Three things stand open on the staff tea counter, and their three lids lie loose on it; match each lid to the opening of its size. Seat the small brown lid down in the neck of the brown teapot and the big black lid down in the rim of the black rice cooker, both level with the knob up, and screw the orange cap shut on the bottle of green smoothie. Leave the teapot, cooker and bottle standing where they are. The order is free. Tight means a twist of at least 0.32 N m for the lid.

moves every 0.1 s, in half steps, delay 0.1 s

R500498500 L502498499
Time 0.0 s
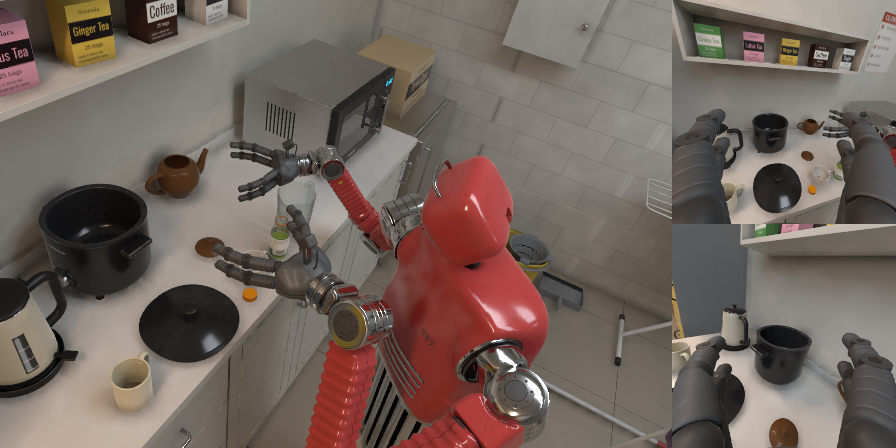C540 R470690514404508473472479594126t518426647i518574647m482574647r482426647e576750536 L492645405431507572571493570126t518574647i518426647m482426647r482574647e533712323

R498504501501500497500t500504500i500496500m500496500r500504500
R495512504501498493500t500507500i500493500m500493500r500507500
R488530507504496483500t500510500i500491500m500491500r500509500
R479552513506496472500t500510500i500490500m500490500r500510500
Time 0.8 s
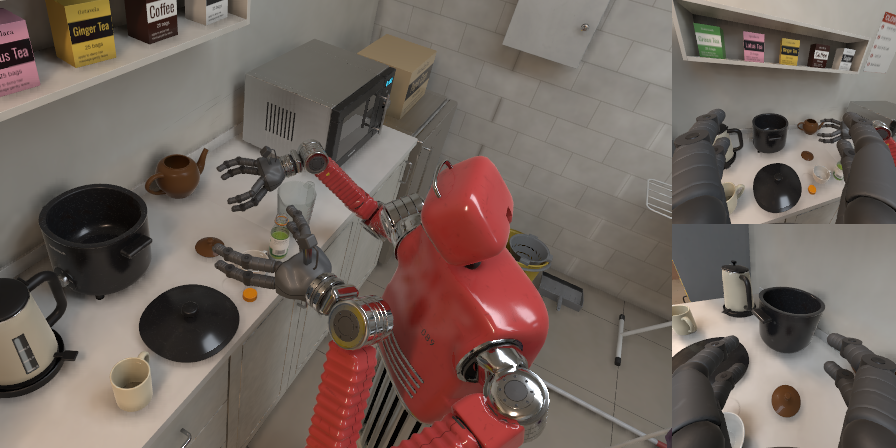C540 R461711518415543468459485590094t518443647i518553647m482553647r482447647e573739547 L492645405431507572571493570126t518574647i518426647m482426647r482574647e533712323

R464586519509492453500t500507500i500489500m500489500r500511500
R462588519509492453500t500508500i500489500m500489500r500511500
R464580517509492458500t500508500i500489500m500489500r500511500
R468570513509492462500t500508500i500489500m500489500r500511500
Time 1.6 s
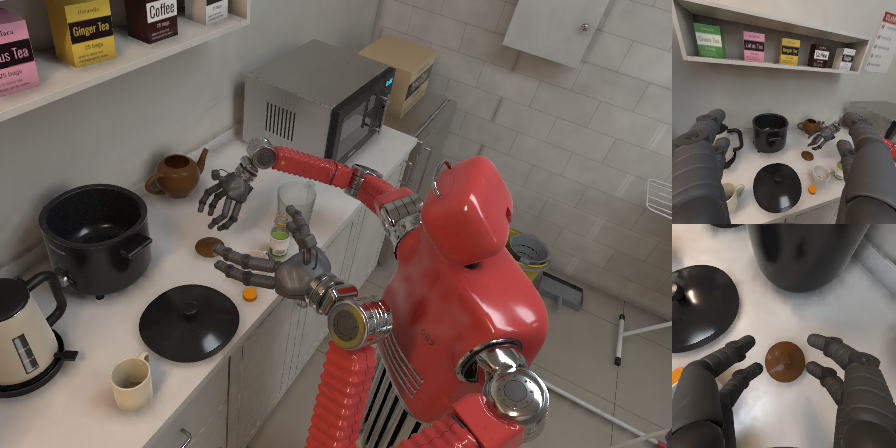C540 R450740523450581469447500585054t518463647i518533647m482533647r482467647e556717558 L492645405431507572571493570126t518574647i518426647m482426647r482574647e533712323

R500500500t500505500
Rt500505499i500493498m500493498r500507498
Rt500502500i500499500m500499500r500501500
Ri500501500m500501500r500499500
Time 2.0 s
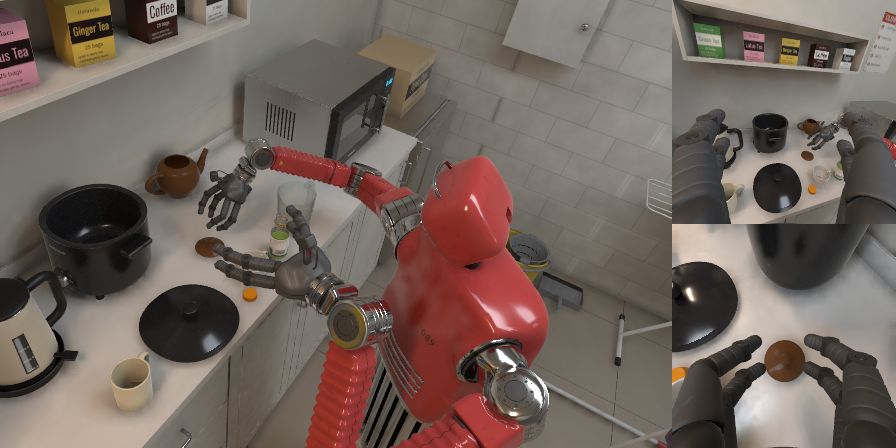C540 R450741523450581469447500585044t518469647i518529646m482529646r482471646e556717558 L492645405431507572571493570126t518574647i518426647m482426647r482574647e533712323

hold
hold
hold
hold
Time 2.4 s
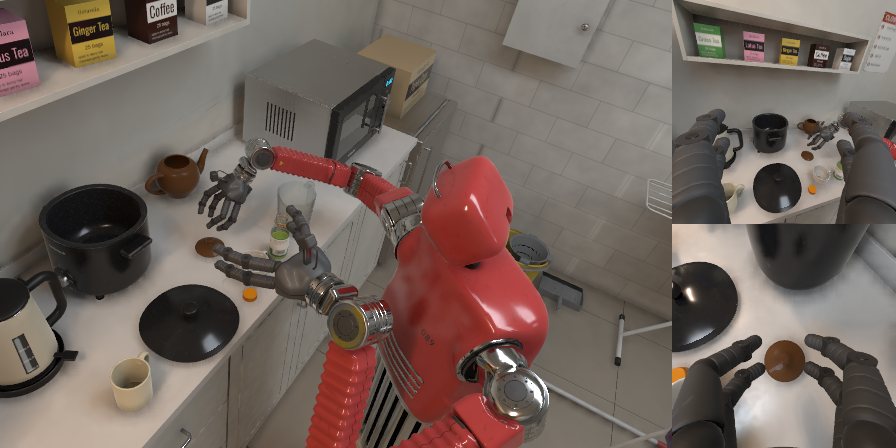C540 R450741523450581469447500585047t518468647i518531647m482531647r482469647e556717558 L492645405431507572571493570126t518574647i518426647m482426647r482574647e533712323

hold
R503494501
hold
hold
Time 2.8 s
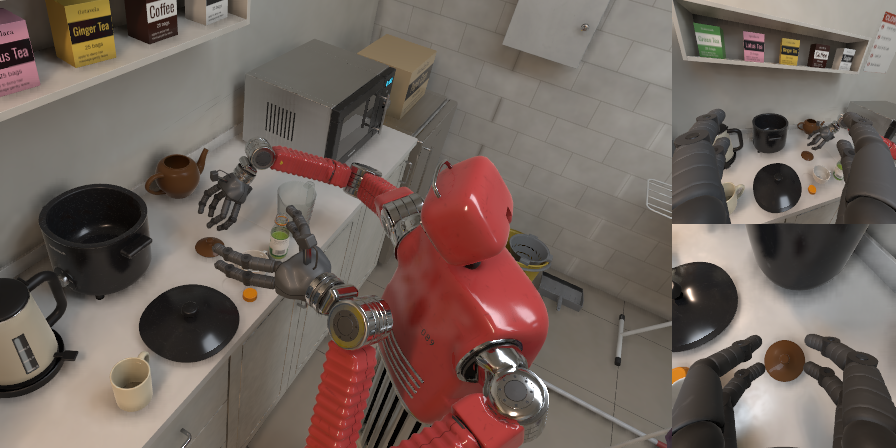C540 R450740523450581469447500585047t518468647i518531647m482531647r482469647e556717558 L492645405431507572571493570126t518574647i518426647m482426647r482574647e533712323

R502500499t500501500
R499508498t500505500i500496500m500496500r500504500
R497520497t500506500i500495500m500495500r500505500
R491538495i500495500m500495500r500505500
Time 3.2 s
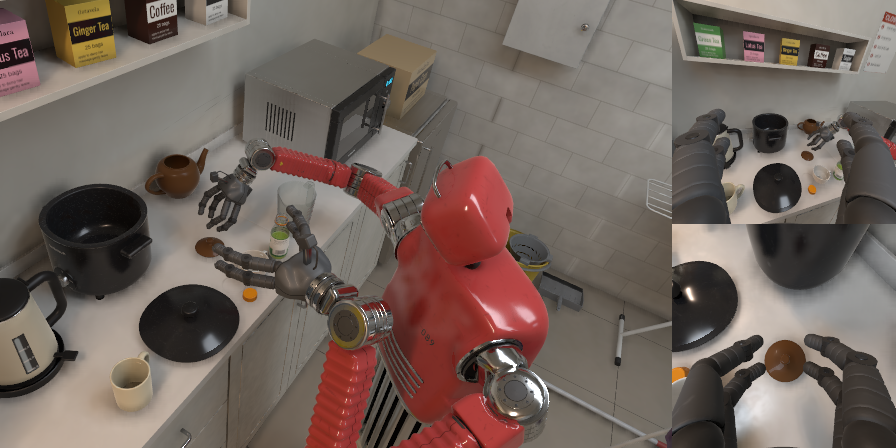C540 R450742523450581469447500585042t518471647i518530647m482530647r482470647e556717558 L492645405431507572571493570126t518574647i518426647m482426647r482574647e533712323

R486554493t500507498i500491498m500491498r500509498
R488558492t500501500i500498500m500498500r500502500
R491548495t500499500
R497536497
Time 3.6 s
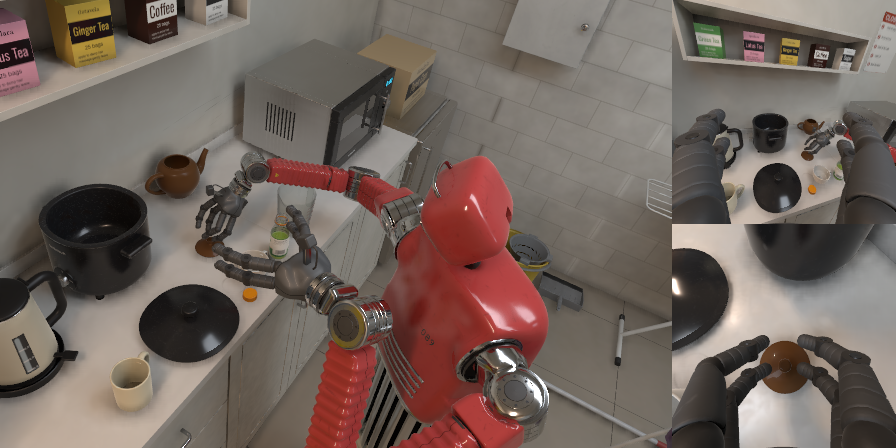C540 R447755521450581469447500585032t518475647i518524646m482524646r482476646e556720557 L492645405431507572571493570126t518574647i518426647m482426647r482574647e533712323

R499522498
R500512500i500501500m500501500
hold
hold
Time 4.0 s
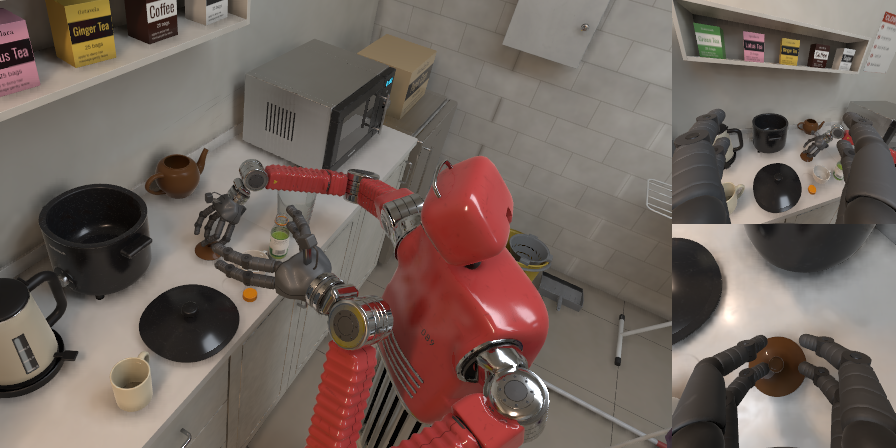C540 R447758521450581469447500585035t518474647i518525647m482525647r482474647e556721557 L492645405431507572571493570126t518574647i518426647m482426647r482574647e533712323

hold
R501488502t500497500i500504500m500504500r500497500
R501476502t500494500i500506500m500506500r500493500
R504458500
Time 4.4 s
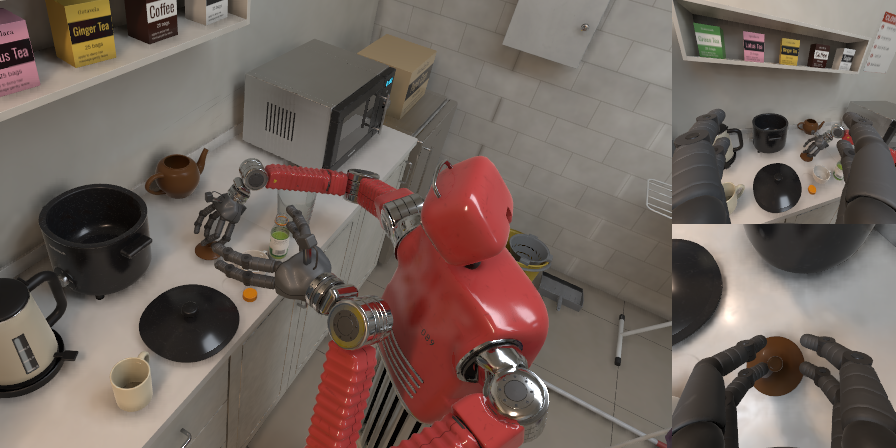C540 R447756521450581469447500585041t518471647i518528647m482528647r482470647e556720557 L492645405431507572571493570126t518574647i518426647m482426647r482574647e533712323

R508446503r500495499
R512440508
R517440510r500501500
R514454509
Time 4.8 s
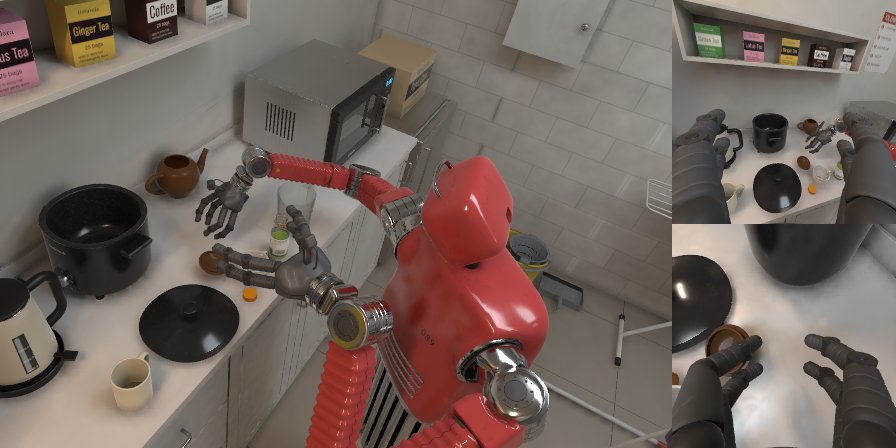C540 R449744523450581469447500585047t518468647i518531647m482531647r482466646e556717558 L492645405431507572571493570126t518574647i518426647m482426647r482574647e533712323

R510474504
R505486502
R503492501r500501500
hold
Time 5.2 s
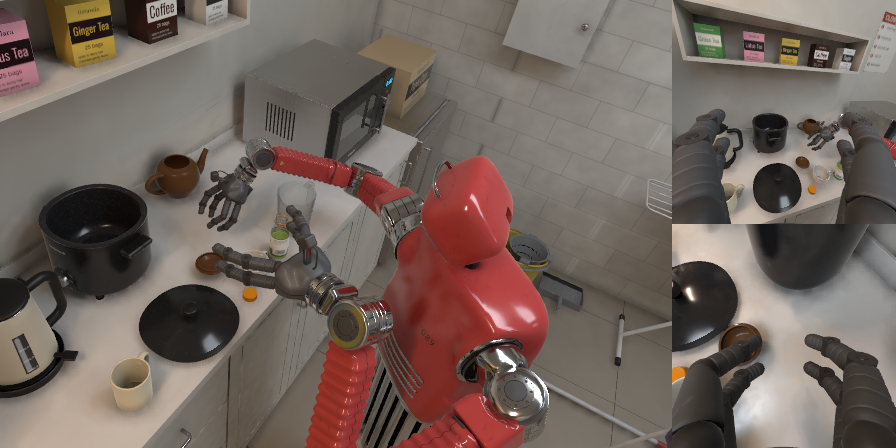C540 R450741523450581469447500585047t518468647i518531647m482531647r482468647e557717558 L492645405431507572571493570126t518574647i518426647m482426647r482574647e533712323

hold
hold
hold
hold
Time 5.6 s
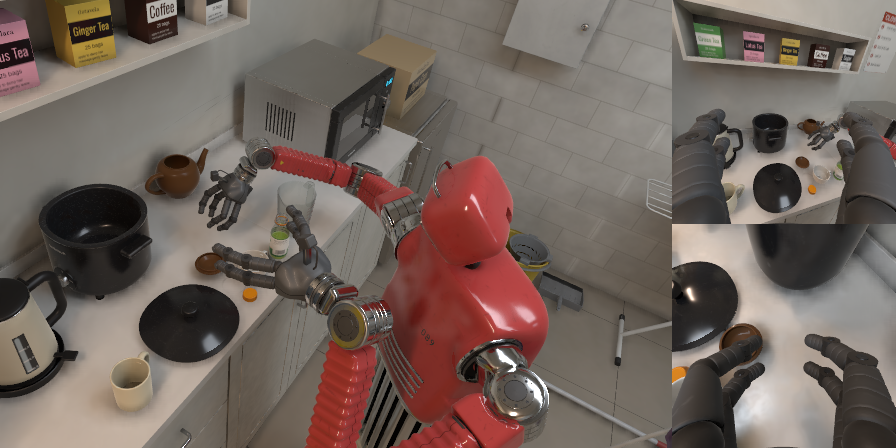C540 R450741523450581469447500585047t518468647i518531647m482531647r482468647e557717558 L492645405431507572571493570126t518574647i518426647m482426647r482574647e533712323

hold
hold
hold
R501498491500506500500t500502500i500498500m500498500r500502500
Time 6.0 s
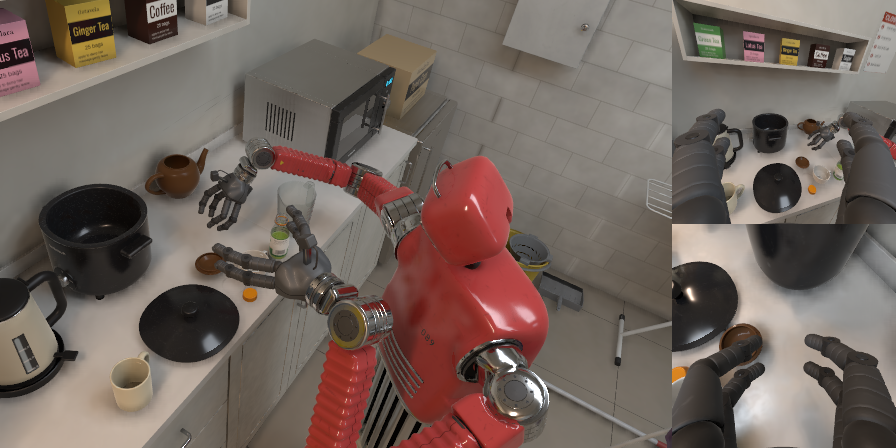C540 R450741523450581469447500585047t518468647i518531647m482531647r482468647e557717558 L492645405431507572571493570126t518574647i518426647m482426647r482574647e533712323

R501498476500514500500t500505500i500495500m500495500r500505500
R501498454500528500500t500505500r500505500
R501498437500542500500t500501500i500498500m500498500r500502500
R496504426500546500500t500507498i500490497m500490497r500510497
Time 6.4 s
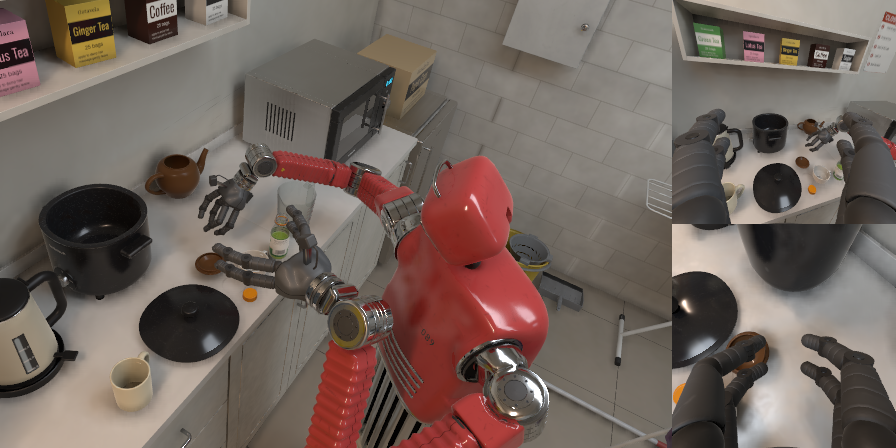C540 R450741517446581477460500592038t518473647i518527647m482527647r482473647e556716559 L492645406431507572571493570126t518574647i518426647m482426647r482574647e533712323

R494512427500546500500t500501500i500499500m500499500r500501500
R489534451498530501500t500504499i500494499m500494499r500506499
R483556474498512501500t500498501i500503501m500503501r500497501
R486560491r500498501
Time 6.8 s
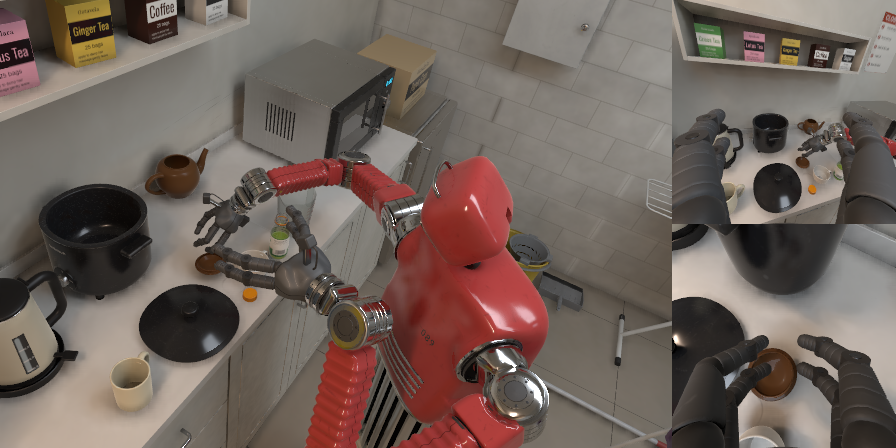C540 R448747504442581492485499599030t518476646i518522646m482522646r482477646e547708559 L492645405431507572571493570126t518574647i518426647m482426647r482574647e533712323

R490552496
R495538498
R498526501
R501514502
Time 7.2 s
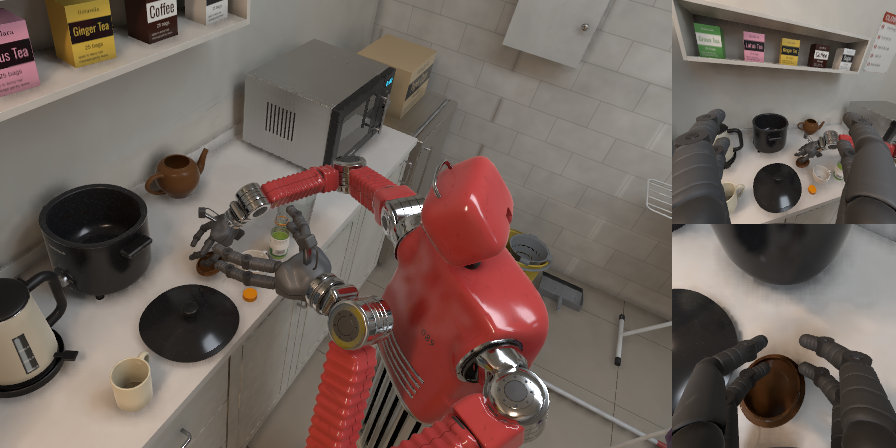C540 R446757504442581492485500599034t518475647i518525646m482525646r482475647e546712557 L492645405431507572571493570126t518574647i518426647m482426647r482574647e533712323

hold
hold
hold
R503490501t500498500i500502501m500502501r500498500e502504499
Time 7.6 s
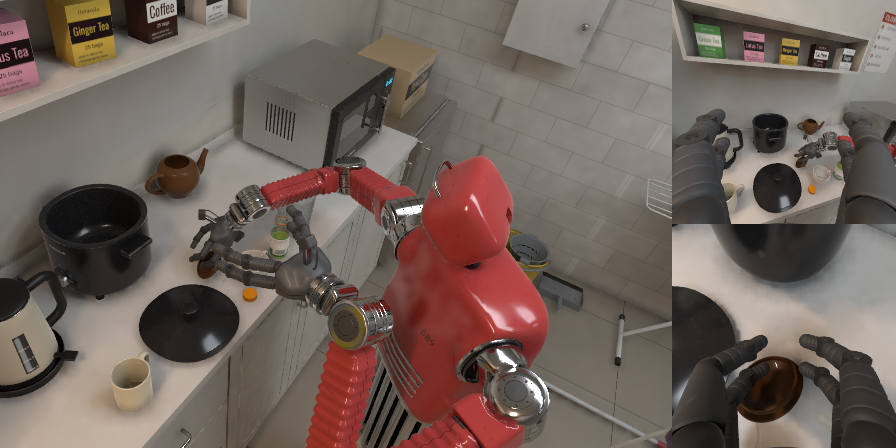C540 R445758504442581492485500599034t518475647i518525646m482525646r482475647e546712557 L492645405431507572571493570126t518574647i518426647m482426647r482574647e533712323

R503478501t500495500i500506501m500506501r500494500
R504458500t500494500i500506500m500506500r500493500
R507442501t500496500r500496500
R514438503
